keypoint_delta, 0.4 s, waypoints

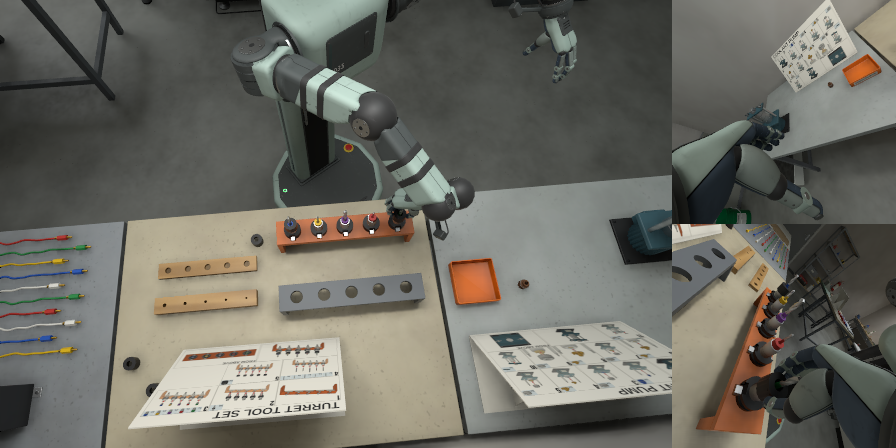R 165 935 364, -1 100 0, -94 -1 35, 27, tips 11 20 104, 21 59 105, 5 59 105, -8 36 47. L 489 733 666, 0 100 0, -60 0 80, 81, tips 13 10 103, 18 -89 104, 3 -89 105, -11 -90 102. Base. Camera 1087, 0 94 34, 100 0 0

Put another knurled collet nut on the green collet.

R499501498473500489530500513t503513497i498493498m501495498r500499500 L500500499499500501499500501 B500500500
